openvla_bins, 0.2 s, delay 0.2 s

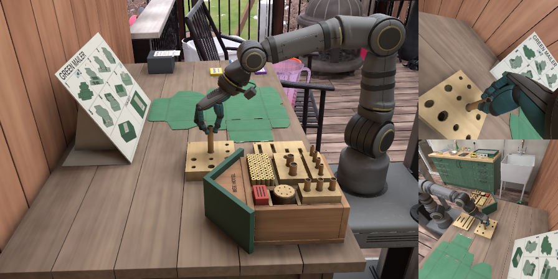R 3 -26 989, 4 87 49, -100 4 1, 9, tips 12 27 105, 18 48 106, 3 51 105. Base. Camera 1400, -3 -87 -49

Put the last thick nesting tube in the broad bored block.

127 119 123 128 128 128 0 128 128 128 128 128 128 128 128 128 128 128 128
